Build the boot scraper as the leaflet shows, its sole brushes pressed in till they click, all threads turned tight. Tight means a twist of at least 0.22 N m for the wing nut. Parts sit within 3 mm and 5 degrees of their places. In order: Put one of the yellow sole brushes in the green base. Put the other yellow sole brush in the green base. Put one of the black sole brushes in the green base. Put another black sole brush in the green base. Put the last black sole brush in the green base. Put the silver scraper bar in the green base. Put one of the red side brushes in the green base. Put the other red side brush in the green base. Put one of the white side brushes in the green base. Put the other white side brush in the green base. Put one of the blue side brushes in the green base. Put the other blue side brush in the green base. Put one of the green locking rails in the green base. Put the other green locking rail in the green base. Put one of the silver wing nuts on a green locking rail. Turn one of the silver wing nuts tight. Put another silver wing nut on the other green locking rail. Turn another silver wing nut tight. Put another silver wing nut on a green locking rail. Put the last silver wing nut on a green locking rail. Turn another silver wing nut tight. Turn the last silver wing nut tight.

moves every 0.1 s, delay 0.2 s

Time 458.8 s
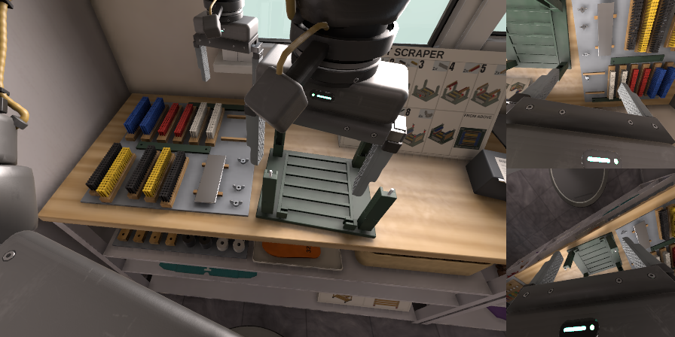C549 R518550298500600500407500537110e575470268 L489565374500600500407500537110e440488336

hold
R500497500 L500497500
R500491500e500491500 L500491500e500491500
R500483500e500482501 L500483500e500482500
R500476499e500477500 L500476499e500476500
R500473499e499476497 L500472499e501476498
R500475500e499477497 L500474500e501477499
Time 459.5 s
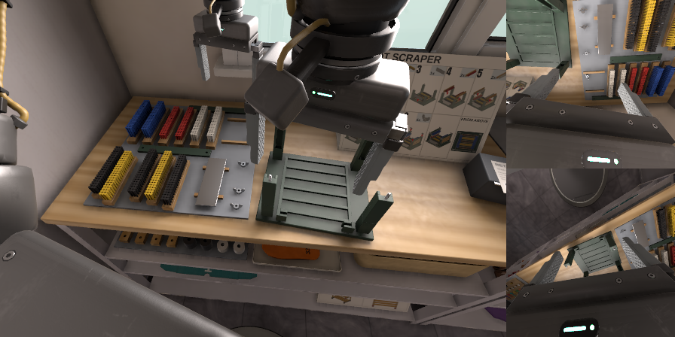C549 R518550298500600500407500537110e575471267 L489565374500600500407500537110e440489336

R500479500e500479500 L500479500e500479500
R500479500e500479501 L500480500e500479500
R500478500e500479500 L500479500e500479500
R500483499e501481502 L500483499e499482501
R500490499e501486504 L500490499e499487503
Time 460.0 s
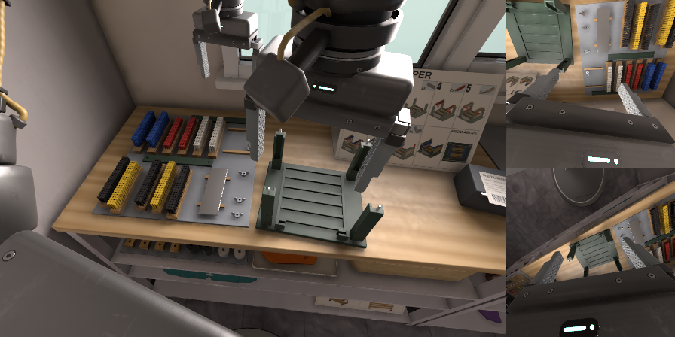C549 R518548298500600500407500537110e575470266 L489563374500600500407500537110e440488335

L500497500
hold
hold
hold
R502502503501507500500
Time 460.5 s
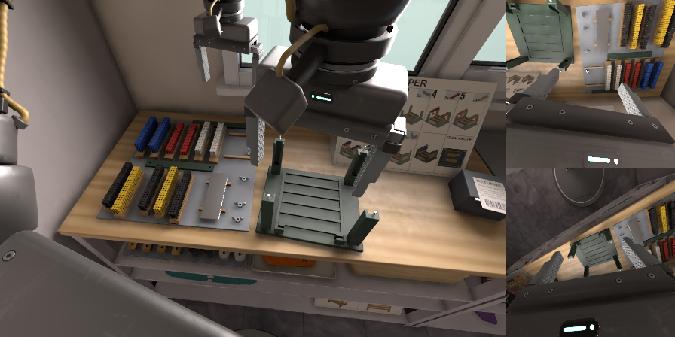C549 R518550298500600500407500537110e575470268 L489565374500600500407500537110e439488336

R505506508501515499500
R509513516501527498500
R512518522502538498500
R514521526503546497500
R515521528504549497500
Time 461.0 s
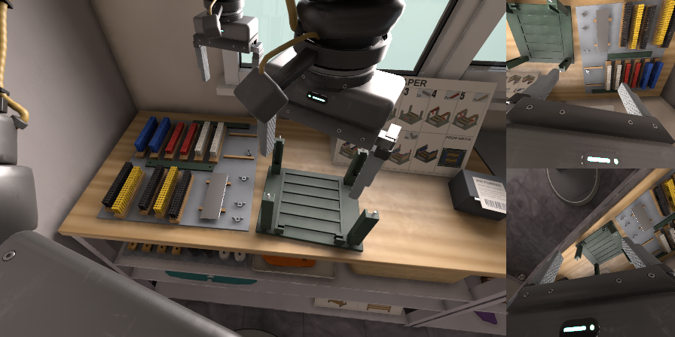C549 R520554303502600501422501562110e575472271 L489565374500600500407500537110e439488336

R515521528505550498500
R515522527506550498500e496513514
R515522527507550498500e494510511
R515521527508550499500e495513513
R515521528508549499500e497516515
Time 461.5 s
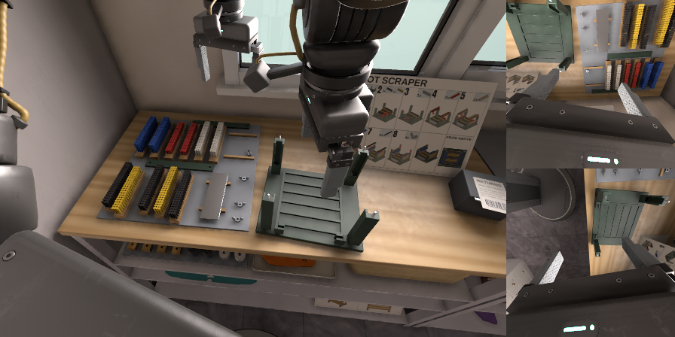C549 R528565317509600504500496600110e574480280 L489565374500600500407500537110e439488336

R515522528508549500500e494514513
R515522527509549500500e495515513
R515521527510549500500e497520516
R515522527511549500500e494518514
R515522528511549501500e493518513
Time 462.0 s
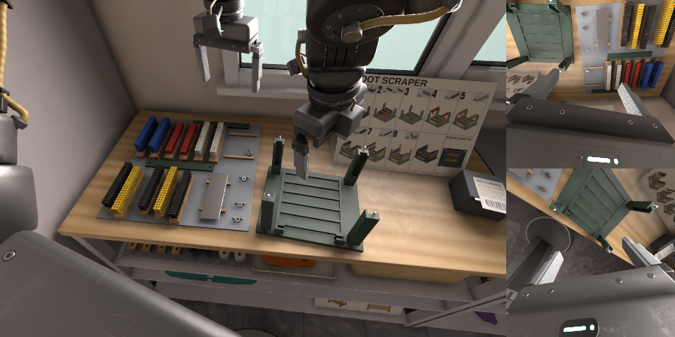C549 R536577332515599508578483561110e571488287 L489565374500600500407500537110e440488336

R515521528512549502500e496521514
R514521527513548502500
R515522527513549502500e494522513
R515522527513548502500e492522512
R514521527514546503500e494524512
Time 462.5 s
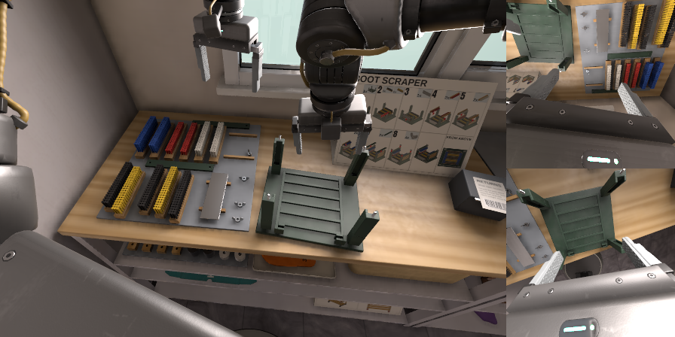C549 R543589346521597512595482474110e569499295 L489565374500600500407500537110e440488336

R513519524513542503500
R510514518510531502500
R507508512507520501500
R503503505504510500500
hold
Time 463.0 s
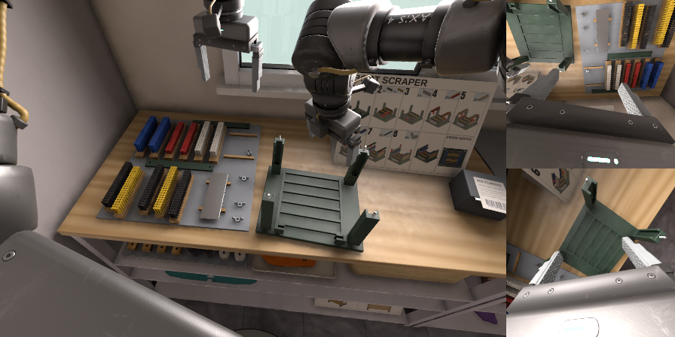C549 R550598359526595514554498416110e566512301 L489565374500600500407500537110e439488336

hold
hold
R500500500
B501500496
B502500488
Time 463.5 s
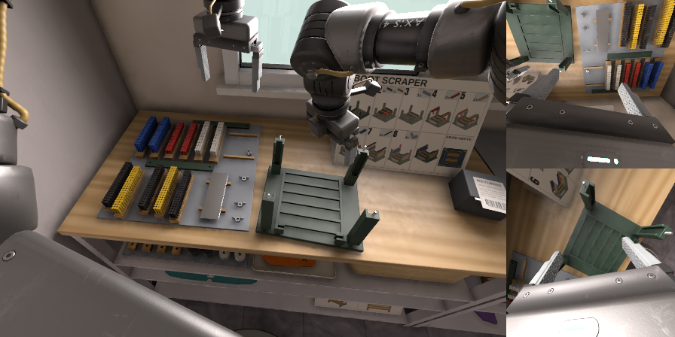C549 R550599359527595515549500413110e565513302 L489565374500600500407500537110e440488336

B504500478
R502500500 L503500500 B505500469
R503500500500500501500 B507500460
B508500452
B509500446
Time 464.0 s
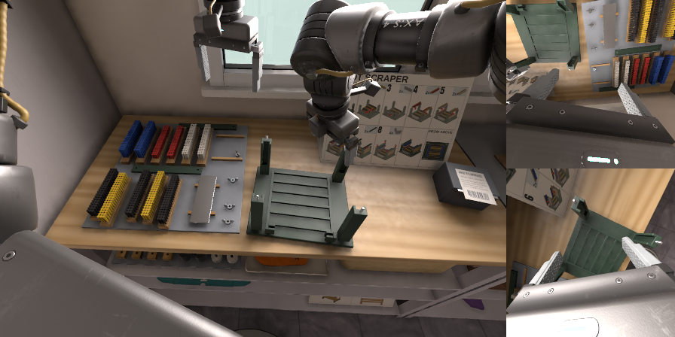C549 R551599359527595515549499413110e564513303 L490565374500600500407500537110e438488335

B510499439
R501500499 B511499434
L502500500 B512499429
B513499425
B514499420
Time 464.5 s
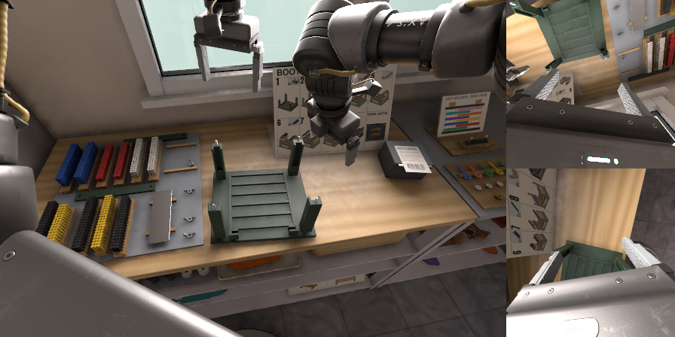C549 R551599359527595515549500413110e564513303 L490565374500600500407500537110e437488334

B514499421
L501499499 B514499419
B514499417
B514499419
B514499419
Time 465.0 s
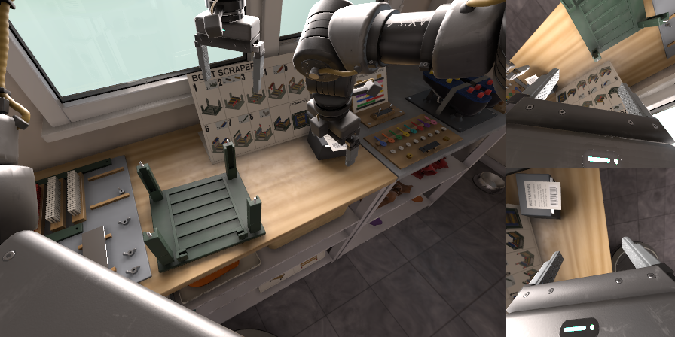C549 R551599359527595515549500413110e564513303 L490565374500600500407500537110e437488333

B513499423
B512499427
B512499431
B511499437
L499500499 B510499442
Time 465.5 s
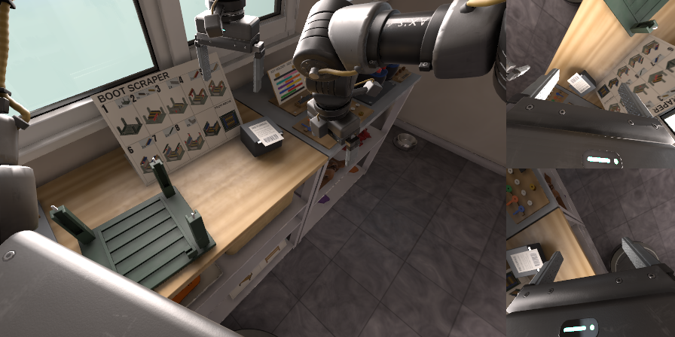C549 R551599359527595515549500413110e564513303 L490565374500600500407500537110e437488334

B509499448
B507499456
L499499499 B506499465
R498499499 L498499499 B505499474
B503499482
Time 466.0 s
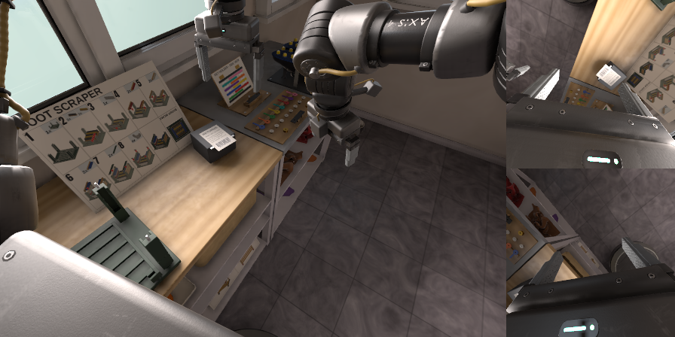C549 R551599359527595515549500413110e565513302 L490565374500600500407500537110e438488335

R498500501 L497500500 B501499491
B500499498
B500499505
R499499499 B500499511
B500499517
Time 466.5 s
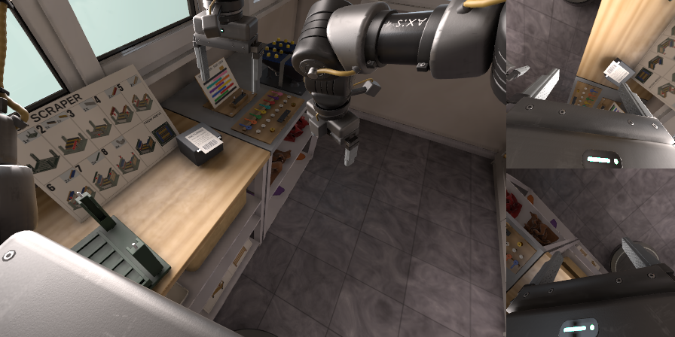C549 R550599359527595515549500413110e566513302 L489565374500600500407500537110e440488336

B500499523
R499500500 B500499528
B500499533
R499500500 B500499538
L499500500 B500499542
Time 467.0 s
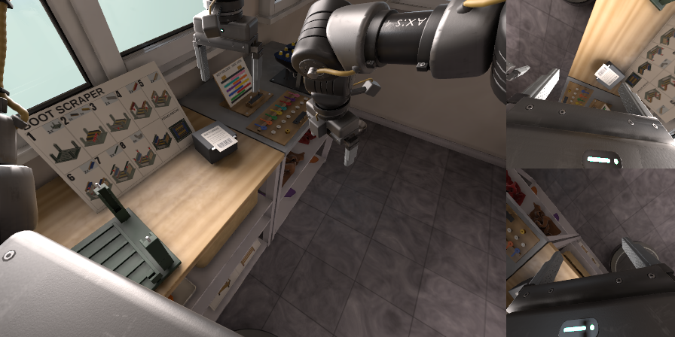C549 R550599359527595515549500413110e567513301 L489565374500600500407500537110e441488337

R499500500 L499500500 B500499547
B500499552
B501499556
B501499559
B500499564
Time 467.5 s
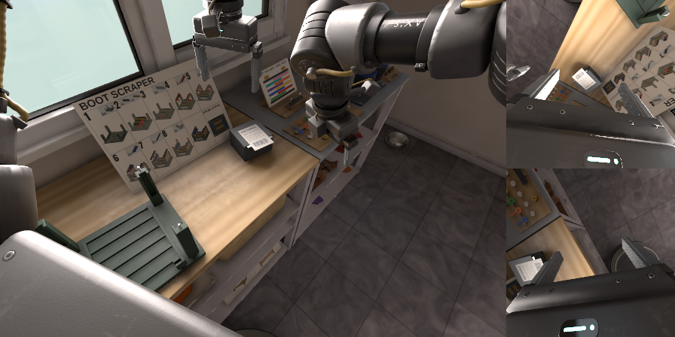C549 R550599359527595515549500413110e567513300 L489565374500600500407500537110e442488337

L499499499 B500499569
L498499499 B501499571
B501499574
R499500500 B500499576
B501499580
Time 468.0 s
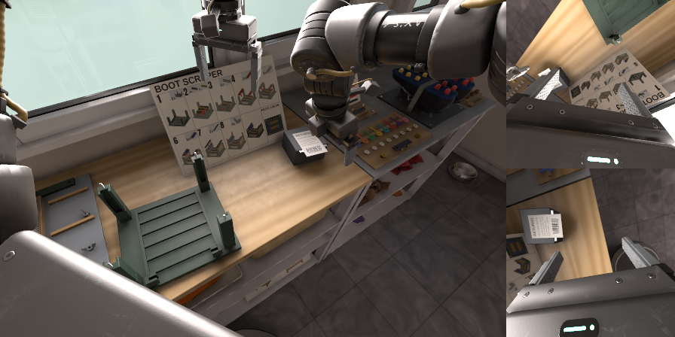C549 R550599360527595515549500413110e568513300 L489565374500600500407500537110e442488338

R499499499 B501499581
B501499583
B501499585
B501499586
B501499588
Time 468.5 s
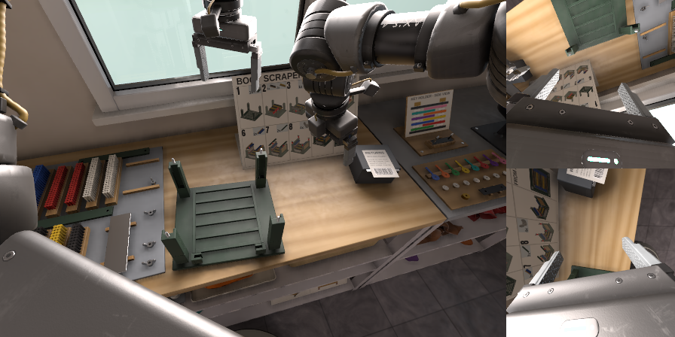C549 R550599359527595515549500413110e568513300 L489565374500600500407500537110e443488338

B501499587
B501499586
B501499586
B501499586
B501499585
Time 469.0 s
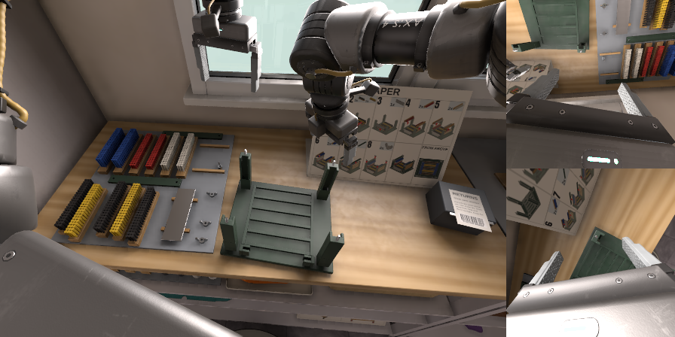C549 R550599359527595515549500413110e568513300 L489565374500600500407500537110e443488338

B502498585
B502498582
B501498580
B501498578
B501498575
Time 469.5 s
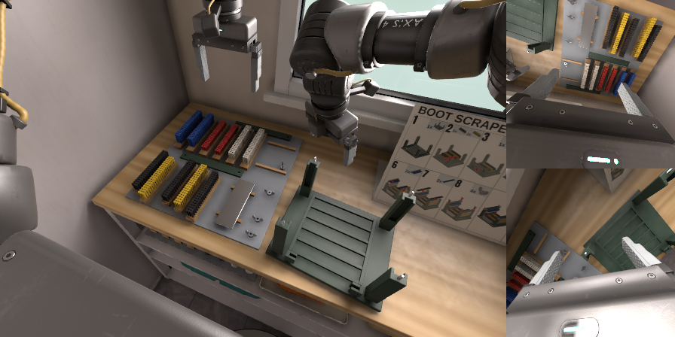C549 R550599359527595515549500413110e568513300 L489565374500600500407500537110e443488338

B501498571
B501498569
B502498565
B501498561
B501498559
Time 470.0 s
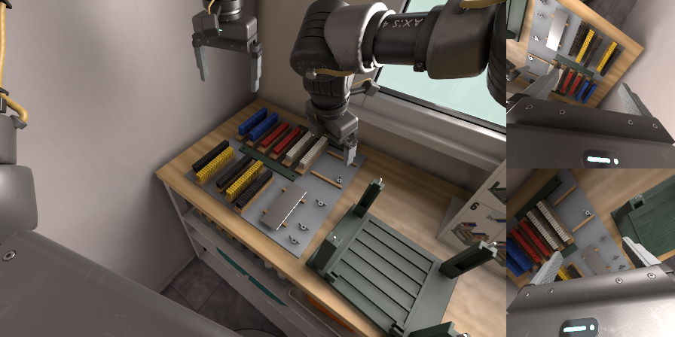C549 R550599360527595515549500413110e567513300 L489565374500600500407500537110e442488337

B501498553
R501499499 B501498549
B500498544
L502500499 B500498539
R501500499 B500498534
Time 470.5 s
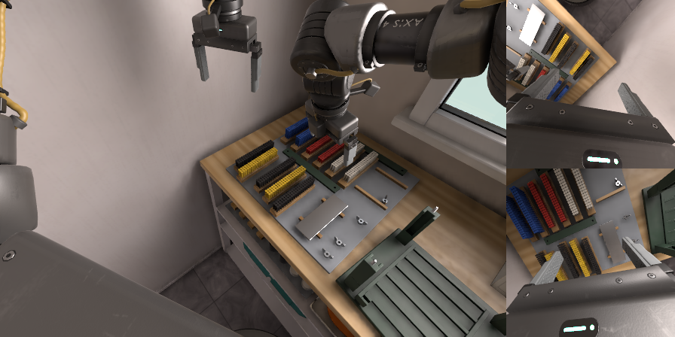C549 R550599359527595515549500413110e567513301 L489565374500600500407500537110e441488337

B500498528
B500498523
R501500500 B500498518
R502500500 L502499500 B500498513
B500498508
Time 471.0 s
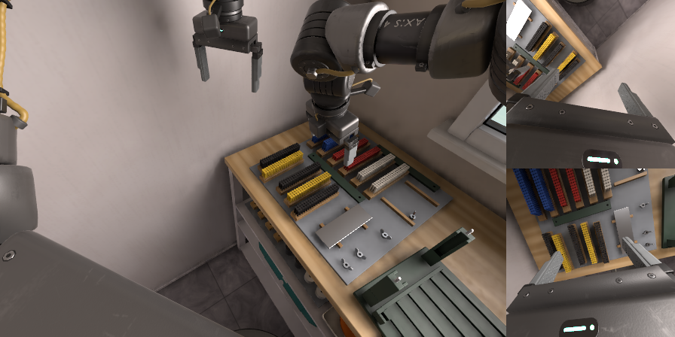C549 R550599359527595515549500413110e566513301 L489565374500600500407500537110e440488336

L501500500
hold
hold
hold
hold
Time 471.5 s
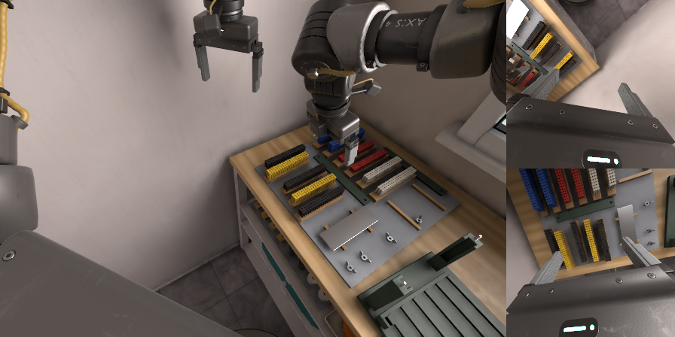C549 R550599359527595515549500413110e566513302 L489565374500600500407500537110e439488336

R499506500500500500460 B500500500
R499515500500500500460
R498530501500499500460
R496542501
R495551501500499500500
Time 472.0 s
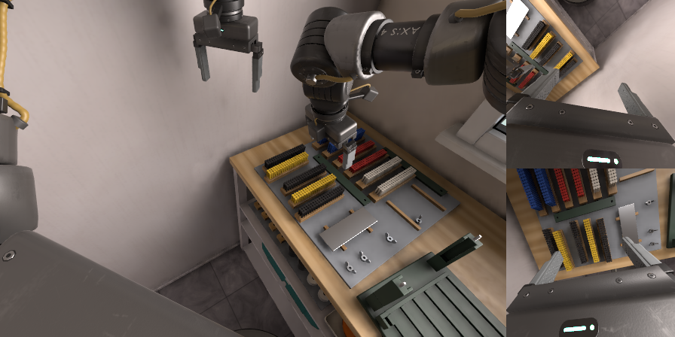C549 R550603360527595515549500413110e566515303 L489565374500600500407500537110e440488336

R496553502501499500460
R497550501501499500460
R497540500500499500460
R499522500500499500473
hold
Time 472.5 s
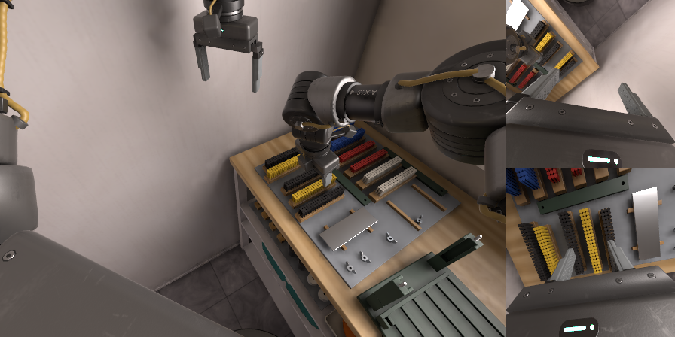C549 R548629360527595515551500414053e564533307 L489565374500600500407500537110e440488336

hold
hold
hold
R500500500
R500502500
R501505501
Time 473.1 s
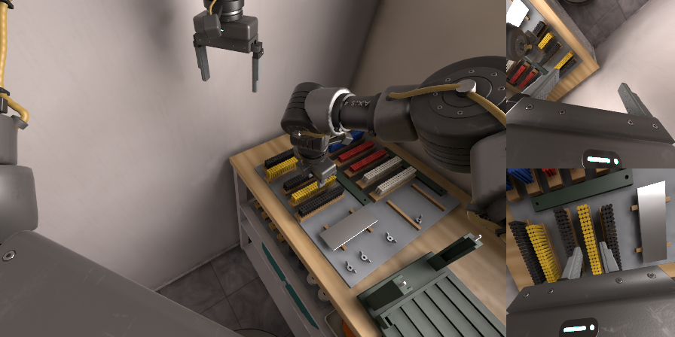C549 R548632360526595516551500414033e563537308 L489565374500600500407500537110e440488336

R503511502
R505519503e503520502
R506524504e503527502
R508526504e502527502
R506520503e501519500
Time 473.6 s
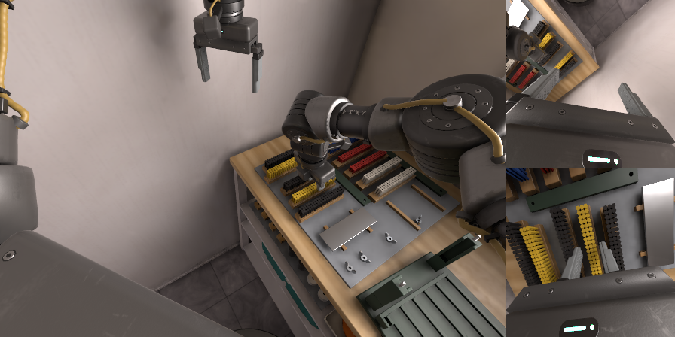C549 R549639361526595516551500414033e563543308 L489566374500600500407500537110e440489336

R503509502e500508500
Re500502500
hold
R500500499500500499467
R500500500
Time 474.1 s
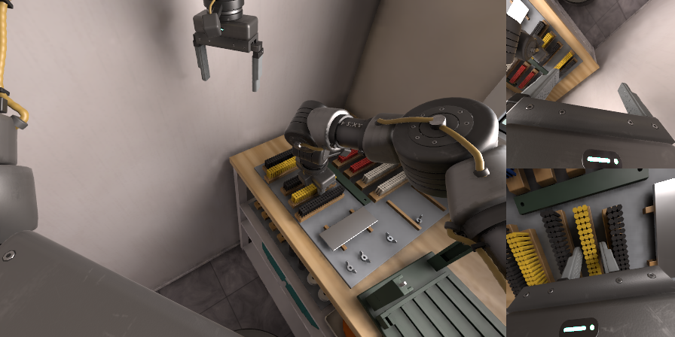C549 R551645363526595516551500414033e564550308 L489565374500600500407500537110e440488336

hold
hold
hold
hold
hold
hold
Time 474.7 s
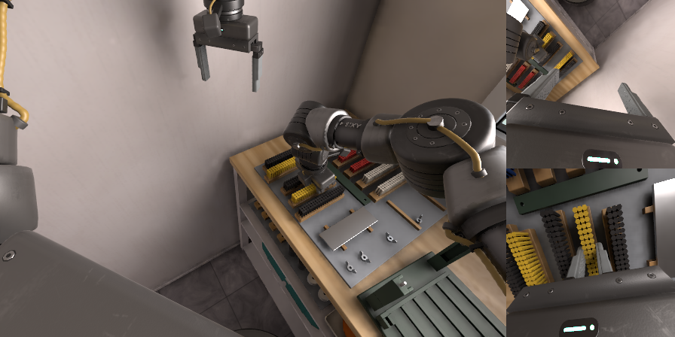C549 R551645362527595516551499414020e563550308 L489565374500600500407500537110e440488336

R500491500 L502503500500501500460
R500482500 L505508501500502500460
R502469498500501501500 L510515502500504501460
R505459493500503501500 L514522503499506501460
R512456484500508502500 L519529504499508501460
R519458474500513503500e531457493 L522535504499510501460
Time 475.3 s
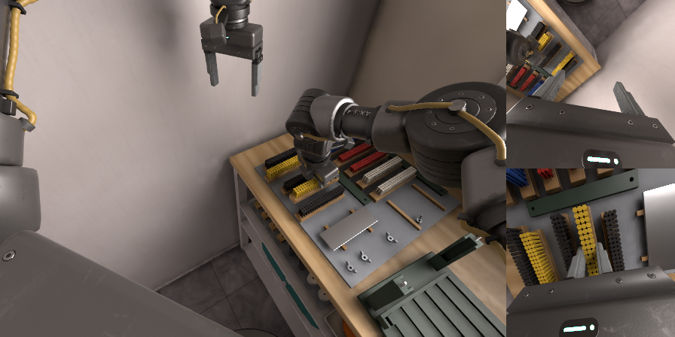C549 R552635362527595516551500414020e565544308 L492569375499600500409499541083e442490338

R527464464499519504500e535452488 L524536505499511501471
R533467455499523504500e539452483 L524536505499510501500
R536468450498525504500e544456478 L524537505499510501500
R536469450498526504500e543460475 L523536505500510501500e527528510
R537469449498527503500e544467472 L523537505499511501500
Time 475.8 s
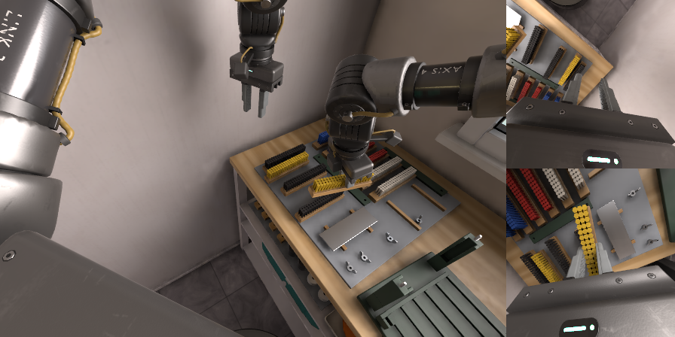C549 R564616345525596509523503403020e583522303 L504588378497600497418499557033e455500344

R536469449498527502500e540465467 L523538505499511501500
R536472450498526502500e537468465 L523537505499510501500
R537475448497527501500 L523536505499510501500e531533502
R538486446497528500500 L523536505499510501500e532536500
R540496445497529500500 L524537506499510501500e533539497
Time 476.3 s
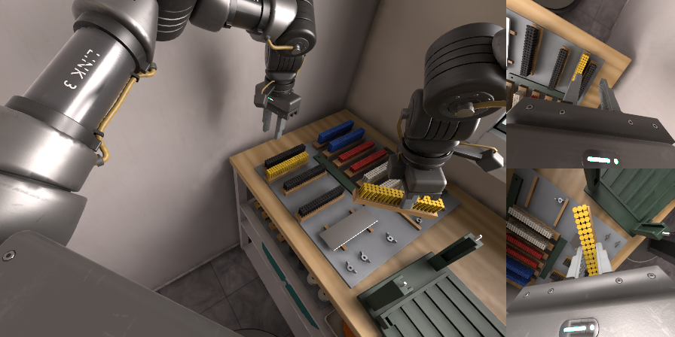C549 R583600319521598496476501403020e605503287 L516608380494600496430499572033e471515347

R541501444497529499500 L524537506499510501500e535540493
R541502444496529498500 L522536505499510501500
R540503443496530497500e536502458 L516532503499508500500
R539504444496529497500e530498457 L509524502500505500500e518528492
R535510449497526496500e527503462 L503514501e509518496
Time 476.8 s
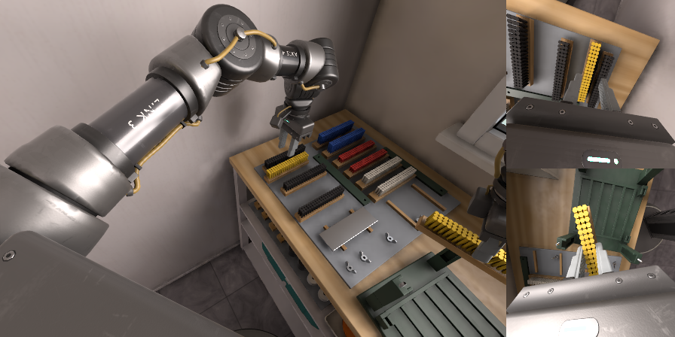C549 R603598291517597481431498427020e627501268 L528627383491599494444500583033e490536344

R529519457497522496500
R518539475497514497500
R507556490
R501562499
R500557501
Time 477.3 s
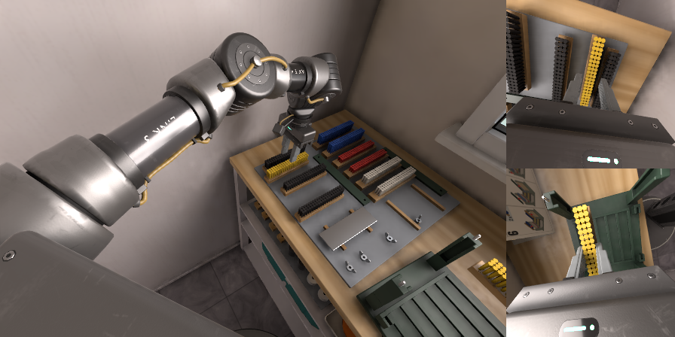C549 R618611271513595471409500458020e642507253 L530632384491599495447500585033e495544343

R499547500
R499537499e504534508
R500525500e505527502
R500515500e505518499
Re502509499
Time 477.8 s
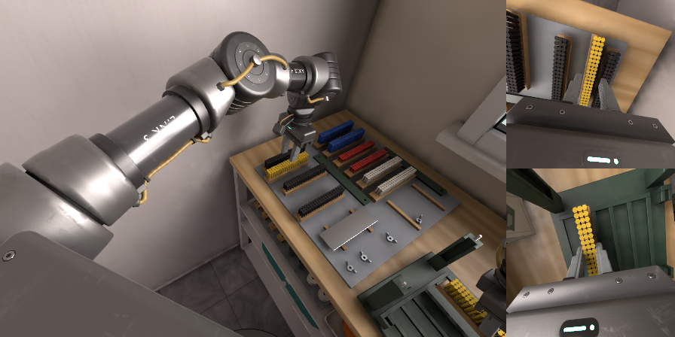C549 R618636271513595471409500458020e644529263 L530632384491599495447500585033e495543342

R499501500
hold
hold
R499499501502500501500 L500502500
R499499502504500502500 L499505499
